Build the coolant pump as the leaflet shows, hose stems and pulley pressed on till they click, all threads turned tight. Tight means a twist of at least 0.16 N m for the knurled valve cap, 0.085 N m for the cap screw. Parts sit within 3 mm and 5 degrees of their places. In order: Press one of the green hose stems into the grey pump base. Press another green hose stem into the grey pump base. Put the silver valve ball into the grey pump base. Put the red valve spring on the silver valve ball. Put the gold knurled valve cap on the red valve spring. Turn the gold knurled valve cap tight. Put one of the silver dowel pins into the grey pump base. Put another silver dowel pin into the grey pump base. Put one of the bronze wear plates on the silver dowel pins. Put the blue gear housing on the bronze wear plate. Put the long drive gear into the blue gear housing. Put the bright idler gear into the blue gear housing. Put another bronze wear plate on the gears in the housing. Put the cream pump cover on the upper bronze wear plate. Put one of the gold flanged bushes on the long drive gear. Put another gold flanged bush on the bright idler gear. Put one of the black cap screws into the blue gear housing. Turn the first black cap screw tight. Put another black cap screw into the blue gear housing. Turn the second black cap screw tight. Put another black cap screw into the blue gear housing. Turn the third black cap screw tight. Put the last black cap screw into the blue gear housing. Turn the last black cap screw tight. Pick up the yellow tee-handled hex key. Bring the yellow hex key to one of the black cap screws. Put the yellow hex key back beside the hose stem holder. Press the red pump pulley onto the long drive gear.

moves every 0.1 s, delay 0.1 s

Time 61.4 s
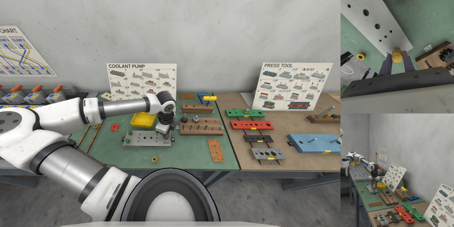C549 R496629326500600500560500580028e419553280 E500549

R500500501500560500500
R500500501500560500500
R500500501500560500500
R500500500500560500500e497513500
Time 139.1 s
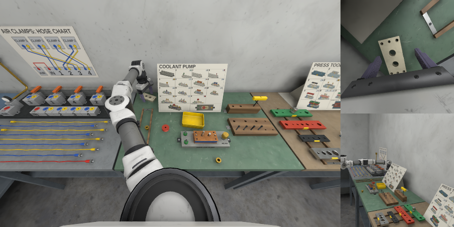C549 R461639411514599494456501410091e452577323 E500549

R500508500
R500505500
hold
hold
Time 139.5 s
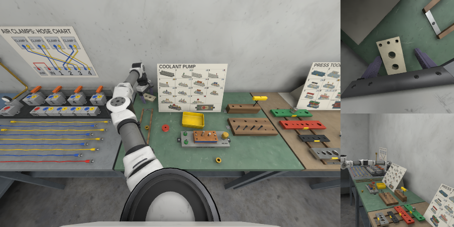C549 R460641411514599494456501410091e453579324 E500549

R500500500500500500460
R500500500500500500460
R500500500500500500460
hold
R500500500500500500460
R499500499500500500460
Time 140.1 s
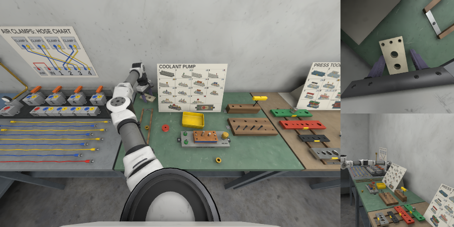C549 R461641411514599494455501410055e453579324 E500549

R499500499500500500460
R500500500500500500490
R500500500500500500490
R500500500500500500490
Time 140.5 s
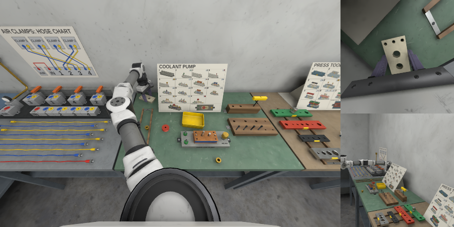C549 R460641411514599494455501411055e453579324 E500549

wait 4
R500496500
R500491497
R500484483500498500500
R501479466500496500500
R502474452500495500500
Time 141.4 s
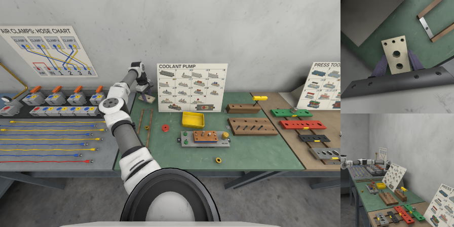C549 R461637404513599495458501409055e443576316 E500549

R506471444500494500500
R510471441500494500500
R514471442500494500500
R520472444499494500500
